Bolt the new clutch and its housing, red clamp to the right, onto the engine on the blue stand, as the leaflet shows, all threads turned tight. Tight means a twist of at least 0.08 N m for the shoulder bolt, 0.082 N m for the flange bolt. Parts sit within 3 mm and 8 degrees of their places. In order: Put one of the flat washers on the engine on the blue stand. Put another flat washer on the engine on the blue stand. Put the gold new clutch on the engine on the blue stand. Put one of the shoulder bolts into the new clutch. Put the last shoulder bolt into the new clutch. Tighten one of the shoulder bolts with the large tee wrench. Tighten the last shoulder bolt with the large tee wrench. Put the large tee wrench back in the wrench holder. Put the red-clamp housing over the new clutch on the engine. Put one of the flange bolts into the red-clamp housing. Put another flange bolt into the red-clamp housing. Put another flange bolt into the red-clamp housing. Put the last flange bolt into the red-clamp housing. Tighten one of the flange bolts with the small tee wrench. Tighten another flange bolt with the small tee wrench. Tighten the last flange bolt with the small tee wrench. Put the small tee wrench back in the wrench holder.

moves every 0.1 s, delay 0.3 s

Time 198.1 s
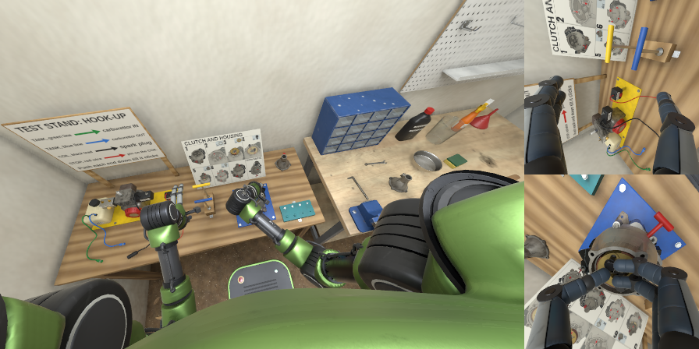C558 R490696342508597525447525419003t500490630i512511631m488507630e544656262 L416671323479564573518576438126t500575645i512426647m488426647e447654216 E488558

R501501499
hold
R501500499
Rt500501499
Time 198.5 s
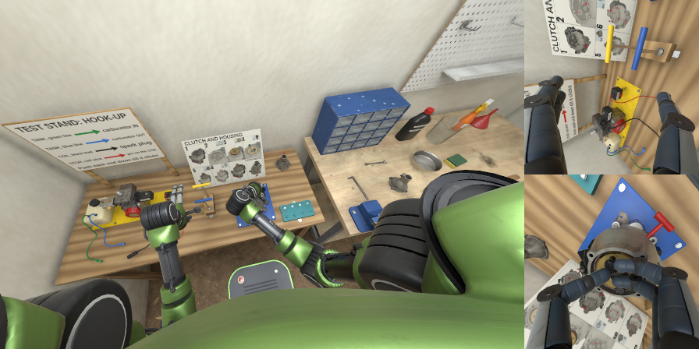C558 R490697343508597525446525419002t500490629i512512631m488507630e544656262 L416671323479564573518576438126t500575645i512426647m488426647e447654216 E488558

hold
hold
R501499499499500503500
R502499500497500505500
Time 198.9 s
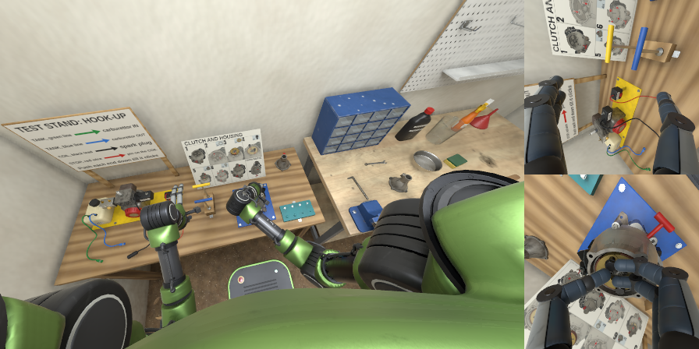C558 R490698342508597525446525419002t500490629i512512631m488507630e544656262 L416671323479564574518576438126t500575645i512426647m488426647e447654216 E488558

hold
hold
R501500499
R501501499
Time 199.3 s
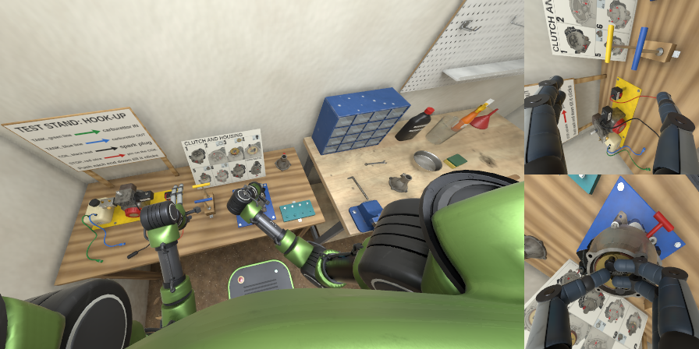C558 R491698343505597523446522419003t500490629i512512631m488507630e545656261 L416671323479564573518576438126t500575645i512426647m488426647e447654216 E488558

R501502499
hold
R501502499
hold
hold
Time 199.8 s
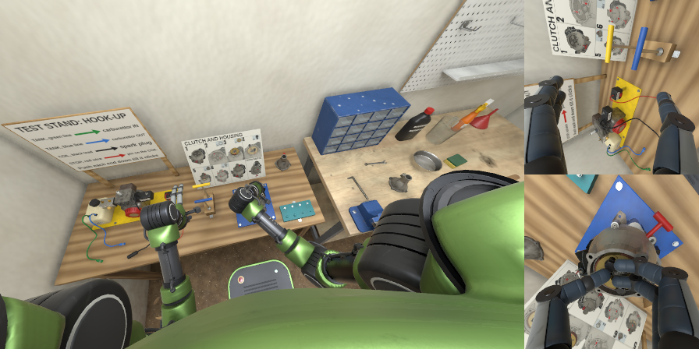C558 R491698343504597522446521419003t500490628i512512631m488507630e545656262 L416671323479564574518576438126t500575645i512426647m488426647e447654216 E488558

R501500499
R501498499
hold
Rt500501500i500496498
hold
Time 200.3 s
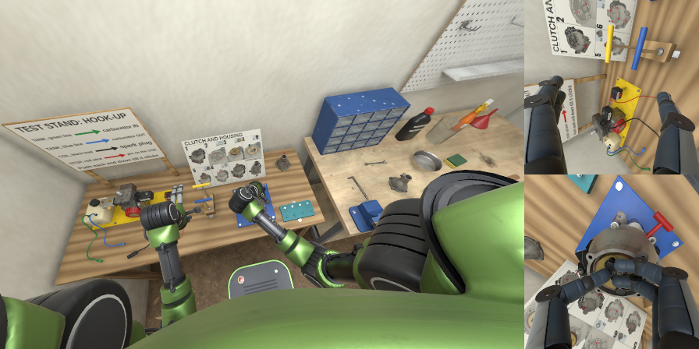C558 R491698343504597522446521419003t500490628i512512631m488507630e545656262 L416671323479564574518576438126t500575645i512426647m488426647e447654216 E488558

hold
R500499499498500499500
R499500500495499497500
hold
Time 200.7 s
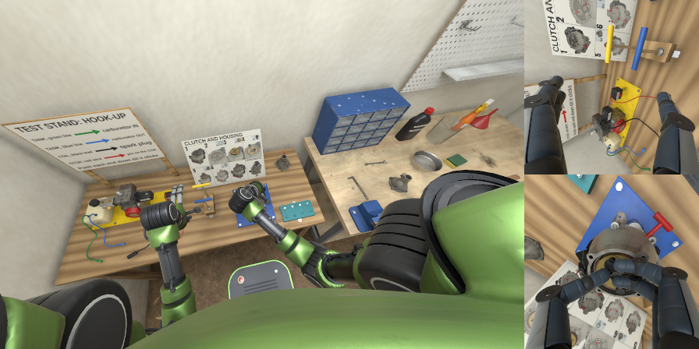C558 R491698343504597522445521419003t500489629i512511631m488507630e545656261 L416671323479564573518576438126t500575645i512426647m488426647e447654216 E488558

hold
hold
R501501499
hold
